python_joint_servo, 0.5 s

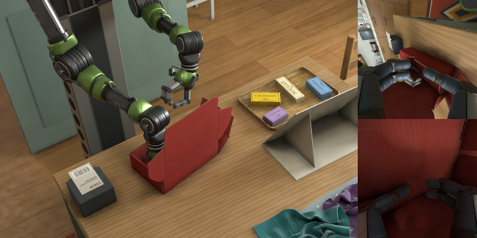R joints -19 16 65 -12 -76 -71, 549 -17 16, 11 51 -85, -10 86 50, 29, tips 0 -23 130, 12 23 130, -12 22 130. L joints -4 -18 114 10 -86 -79, 378 71 121, 20 -77 -60, 4 62 -78, 22, tips 0 19 126, 12 -20 129, -12 -20 129. Torso joints 753. Base. Camera 1532 -591 1293, -63 38 -68, 57 82 -7
right.servo_j([-0.324, 0.286, 1.126, -0.203, -1.335, -1.232])
right.gripper.move(0.029)
right.move_thumb(0.000, -0.023, 0.130)
right.move_index(0.012, 0.023, 0.130)
right.move_middle(-0.012, 0.022, 0.130)
left.servo_j([-0.077, -0.315, 1.993, 0.183, -1.494, -1.373])
left.gripper.move(0.022)
left.move_thumb(0.000, 0.019, 0.126)
left.move_index(0.012, -0.020, 0.129)
left.move_middle(-0.012, -0.020, 0.129)
torso.move(0.753)
base.move(0.000, 0.000, 0.000)

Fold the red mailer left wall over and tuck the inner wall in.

right.servo_j([-0.323, 0.287, 1.097, -0.192, -1.312, -1.231])
right.gripper.move(0.041)
right.move_thumb(0.000, -0.036, 0.135)
left.servo_j([0.230, -0.373, 1.970, 0.189, -1.434, -1.695])
left.gripper.move(0.031)
left.move_thumb(0.000, 0.025, 0.129)
left.move_index(0.012, -0.024, 0.131)
left.move_middle(-0.012, -0.024, 0.131)
